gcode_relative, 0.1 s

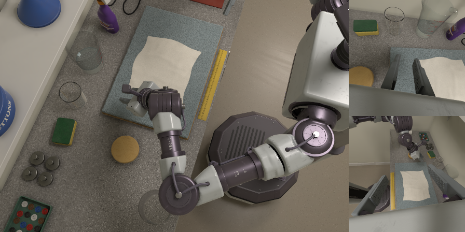R 429 -81 1307, 16 79 -60, 95 4 31, 104. L 626 167 1045, 72 -15 -68, -22 -98 -2, 30. Camera 339 498 2045, 10 -30 -95, -95 -31 0

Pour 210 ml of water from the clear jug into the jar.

T1 G91 G1 X-0.1 Y-0.5 Z0.0
T2 G91 G1 X9.7 Y-21.2 Z2.5 A-0.7 B-2.5 C0.4 S29.2
